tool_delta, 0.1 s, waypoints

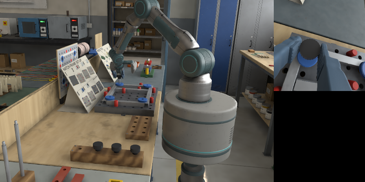R -93 465 1781, 12 71 70, 99 -2 -14, 38. Base. Camera 598, 1 31 95, 100 -2 0

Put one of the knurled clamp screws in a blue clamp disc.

R493500507500499500491 B501500500
